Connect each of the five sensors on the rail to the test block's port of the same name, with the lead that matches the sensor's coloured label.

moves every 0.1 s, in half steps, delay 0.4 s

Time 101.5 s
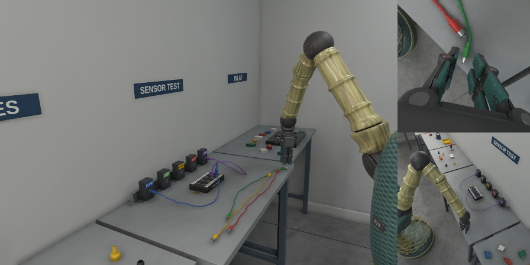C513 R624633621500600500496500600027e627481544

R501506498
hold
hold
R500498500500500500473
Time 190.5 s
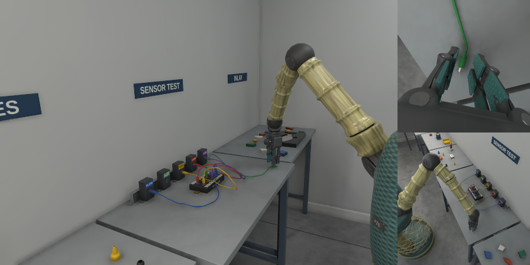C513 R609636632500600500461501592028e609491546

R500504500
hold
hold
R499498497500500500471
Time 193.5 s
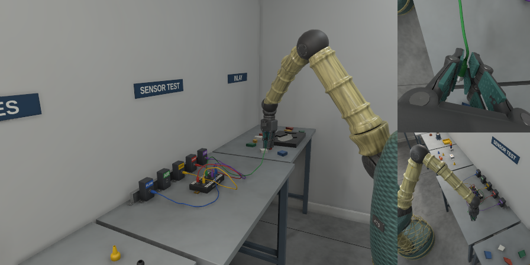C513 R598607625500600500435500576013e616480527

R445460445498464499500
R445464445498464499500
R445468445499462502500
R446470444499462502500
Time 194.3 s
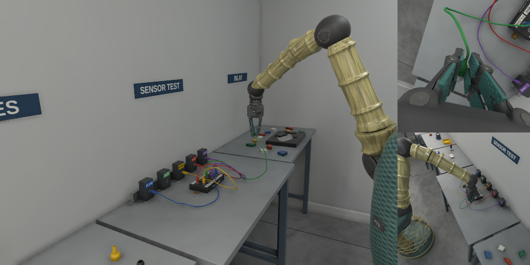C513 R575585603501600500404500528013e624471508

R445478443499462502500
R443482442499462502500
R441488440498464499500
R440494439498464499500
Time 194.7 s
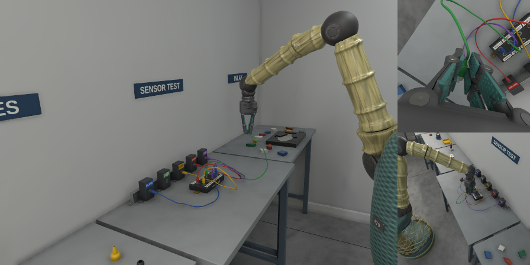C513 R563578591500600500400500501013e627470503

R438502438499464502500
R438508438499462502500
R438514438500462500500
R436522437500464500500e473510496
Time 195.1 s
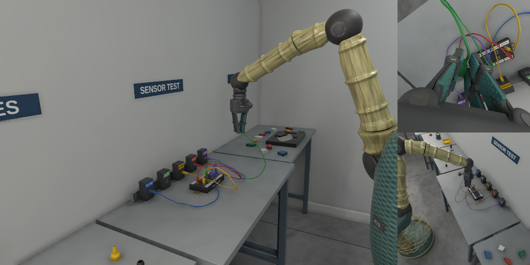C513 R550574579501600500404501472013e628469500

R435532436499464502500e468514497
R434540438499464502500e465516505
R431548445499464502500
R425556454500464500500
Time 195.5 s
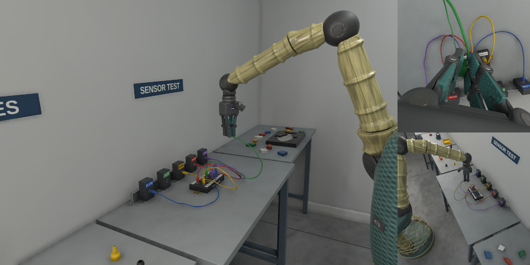C513 R536576565501600500416501446013e625470500

R419562466500470500500
R417568480499478502500
R421570502501488503500
R425572521501496503500
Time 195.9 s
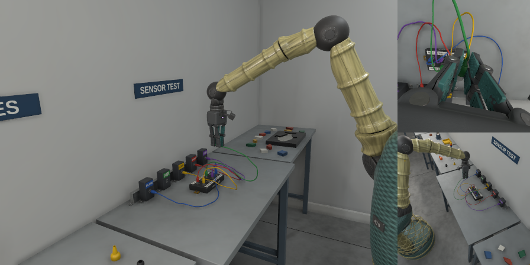C513 R521585552501600500434500425013e616474500

R427572535
R431572545
R433574549
R437574546
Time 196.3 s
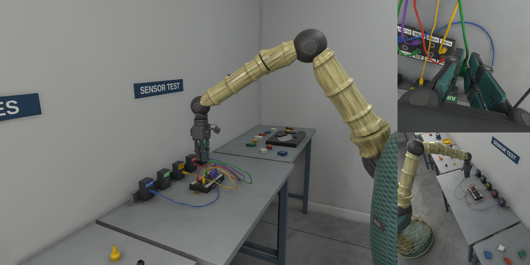C513 R503599548501600500449500414013e600484506

R443572544
R452566538
R465554530
R476538520
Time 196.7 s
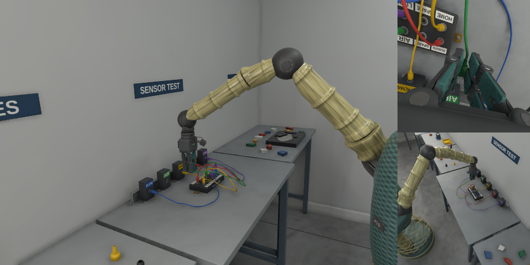C513 R487615557501600499449500414013e584499515

R488520511
R497508505
hold
hold
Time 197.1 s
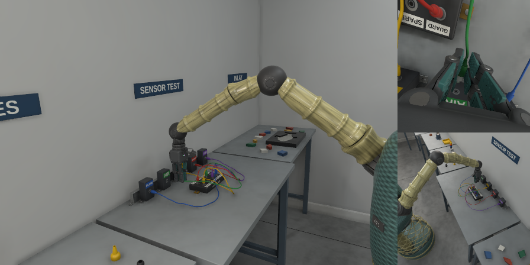C513 R477630565501600499449500414013e573514521

hold
R487500501
R474500502
R476502503
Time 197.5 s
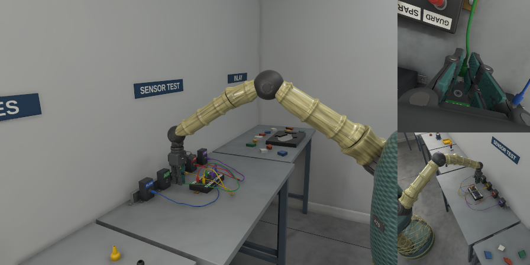C513 R475633566500600500449500414013e572517523

R482502505
R487498505
R488496507
R488500507
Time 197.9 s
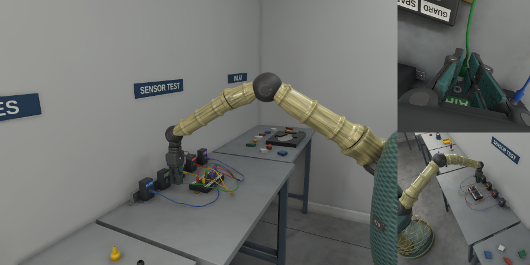C513 R472633567500600500449500414013e570519523

R488500507
R489500505
R488496507
R487496508502500501500
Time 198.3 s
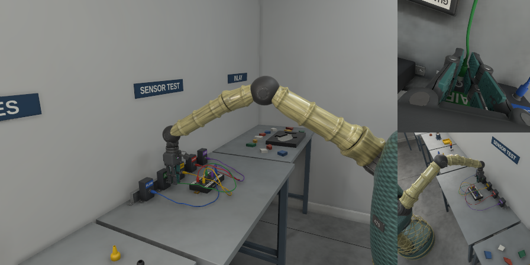C513 R469633568500600500449500414013e568522524

R486496510
R485496511
R486496510
R487498508
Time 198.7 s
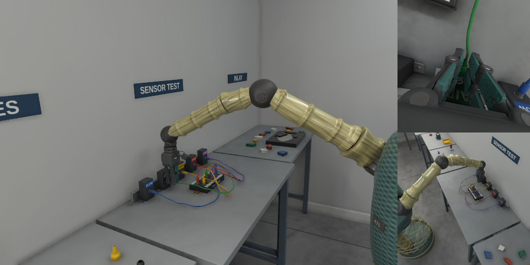C513 R467634569501600499449500414013e567525525

hold
hold
R497498505
R503498502
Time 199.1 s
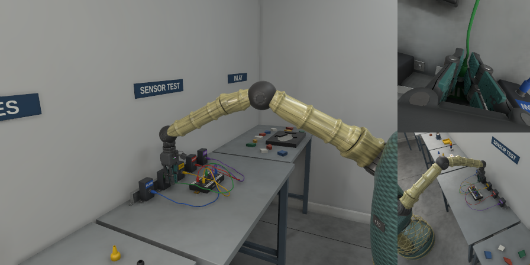C513 R466633570502600499449500414013e566527526

R504498501
hold
R503496499
hold
R503496499500500500514
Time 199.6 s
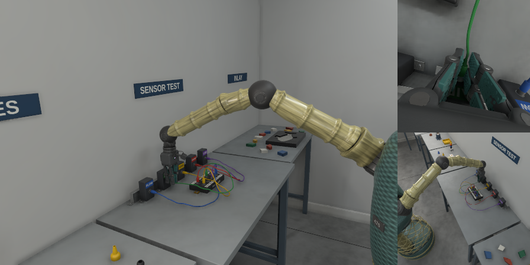C513 R466634570501600499449500414013e566526526

hold
hold
hold
hold
hold
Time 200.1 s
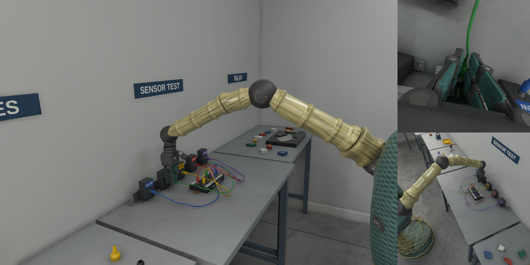C513 R466634570500600499449500414015e567525526

hold
R505470496
R512440493
R521416490
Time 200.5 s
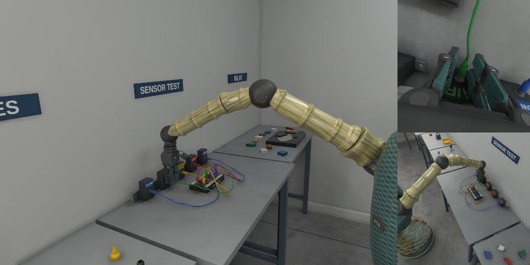C513 R466633570500600500449500414027e567525525

R531412490500500500508
R541414489
R554420488501502498516
R565426486e556430475
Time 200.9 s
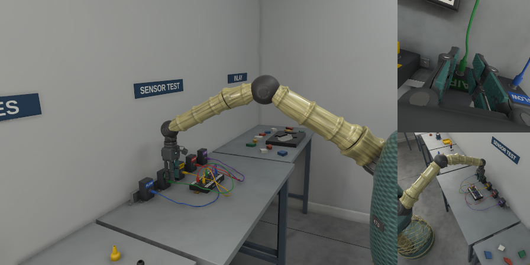C513 R468625569500600500449500414027e569521525

R573436485500500500513e562430477
R582446486e568430479
R587456489498500499513e568434481
R591466487499500497500e570438483
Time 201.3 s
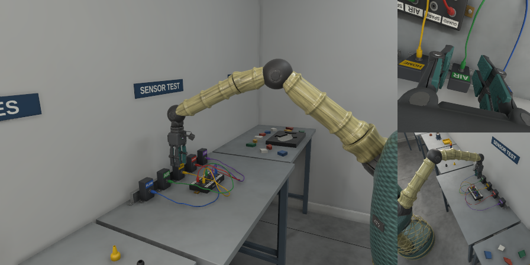C513 R478607567500600500449500414046e579506521

R592472486499500497513e571442481
R594472487e574448480
R594472487501500498508
R589476486
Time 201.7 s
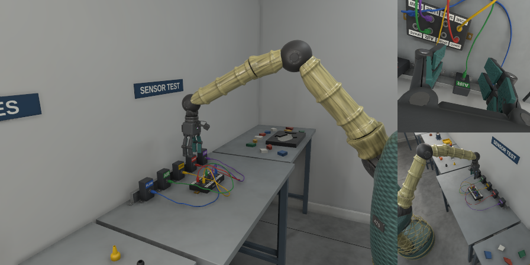C513 R496595563499600500449499414071e594491516

R581480488
R564484491
R548486494
R525492495
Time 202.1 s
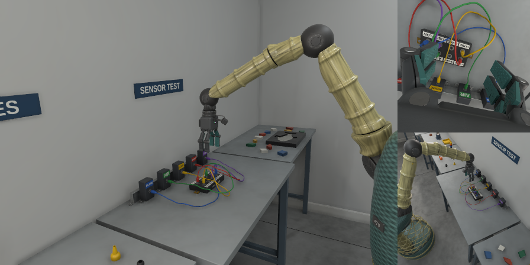C513 R516589560499600501449500414089e611479511

R507498497
R500502500498500499500
hold
hold
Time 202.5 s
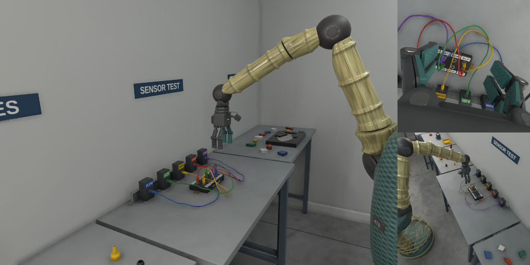C513 R529586558499600501449500414089e623472508

hold
hold
hold
hold
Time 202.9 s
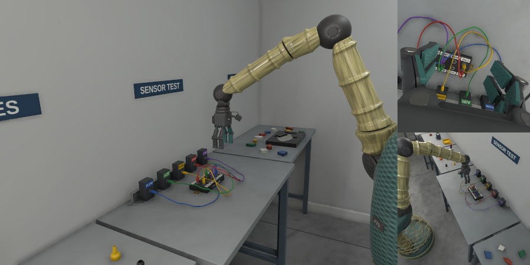C513 R530586558500600500449500414089e624472508

hold
hold
hold
hold
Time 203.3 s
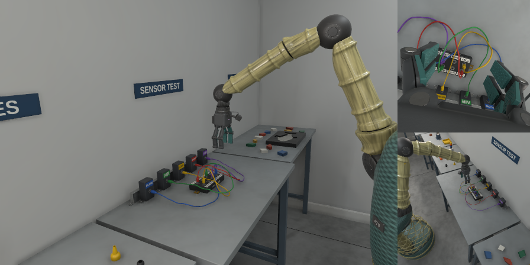C513 R530586558500600500449500414089e624472508

hold
hold
hold
hold
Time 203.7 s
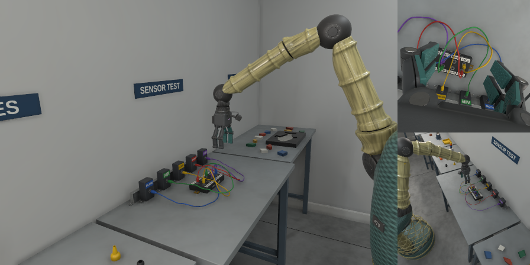C513 R530586558500600500449500414089e624472508

done
